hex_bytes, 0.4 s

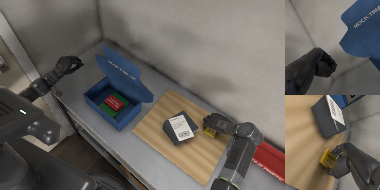R 378 825 399, 21 92 33, -83 -1 56, 44, tips 16 18 124, 21 77 125, 4 77 126, -13 70 122, -27 73 109. L -293 722 698, 56 50 66, -33 87 -38, 0, tips 13 -43 123, 21 -51 126, 4 -51 126, -12 -51 122, -28 -53 109. Base. Camera 856, 3 81 58, 100 -4 0

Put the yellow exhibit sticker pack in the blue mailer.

70585D4F4800800800B1B800800800800800800800800800800800800800800800800800800800800800FFF800800800800800800800800800800800800800800800800800800
